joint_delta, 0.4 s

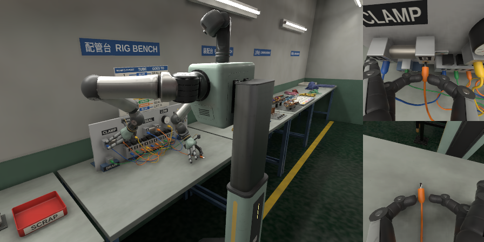R joints 78 14 -128 85 -69 29 48, 295 -146 10, -67 -11 -73, -29 95 12, 22, tips 0 -22 129, 23 103 129, 0 18 131, -23 102 129. L joints 96 49 -122 117 -48 -48 -126, 584 257 159, 64 10 -76, -2 -99 -14, 8, tips 0 16 129, 23 -96 135, 0 -9 131, -23 -103 129. Torso joints 870. Base. Camera -458 796 637, 67 -68 -29, -72 -70 -2

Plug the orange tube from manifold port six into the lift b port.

R493495496486503501493487t500506500i500499500m500492500r500500500 L500494504479507513488492t500486490i500497497m500525480r500500500
